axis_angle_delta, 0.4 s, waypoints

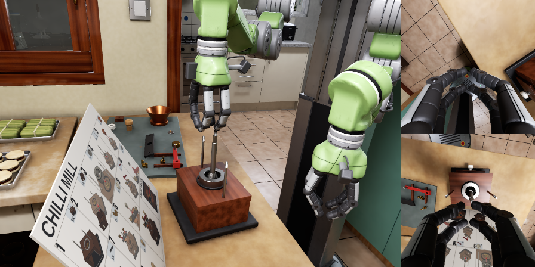R 579 98 246, 0 0 -100, 19 98 0, 10, tips 18 -13 146, 18 14 146, -18 10 145, -18 -9 145. L 436 330 116, 0 0 -100, 59 -81 0, 4, tips 18 10 147, 18 -10 147, -18 -10 147, -18 10 147. Base. Camera 935 569 490, -53 -74 -42, -82 57 5

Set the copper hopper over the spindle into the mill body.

right position: -3.1 -10.8 0.0; rotation: -0.37 0.90 -0.22 0.3; gripper: 6.1; thumb: 0.0 -2.7 0.0; index: 0.0 2.7 0.0; middle: 0.0 2.9 0.1; ring: 0.0 -3.1 0.1
left position: 0.0 -0.1 0.1; rotation: 0.98 -0.21 0.00 0.1; gripper: 0.4; thumb: 0.0 0.0 -0.1; index: 0.0 0.0 0.0; middle: 0.0 0.0 0.0; ring: 0.0 0.0 0.0
base: 0.0 0.0 0.0
